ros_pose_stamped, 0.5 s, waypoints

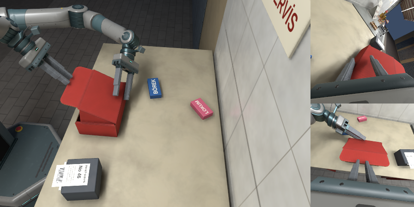R 528 14 187, 61 0 -79, -1 -100 0, 22. L 734 33 93, -4 -87 -50, -50 -42 76, 60. Base. Camera 934 -628 815, -5 66 -75, 100 9 1
right_pose: {position: {x: 0.5284, y: 0.0140, z: 0.1870}, orientation: {x: 0.946, y: -0.003, z: 0.323, w: 0.001}}
right_gripper: {position: 0.0220}
left_pose: {position: {x: 0.7339, y: 0.0335, z: 0.0934}, orientation: {x: 0.835, y: -0.231, z: 0.113, w: 0.487}}
left_gripper: {position: 0.0604}
base: {forward: 0.0000, left: 0.0000, turn_left: 0.000}

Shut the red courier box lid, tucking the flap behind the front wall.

right_pose: {position: {x: 0.5504, y: 0.0144, z: 0.1343}, orientation: {x: 0.926, y: -0.001, z: 0.376, w: 0.001}}
right_gripper: {position: 0.0222}
left_pose: {position: {x: 0.7310, y: 0.0325, z: 0.0930}, orientation: {x: 0.835, y: -0.228, z: 0.107, w: 0.489}}
left_gripper: {position: 0.0597}
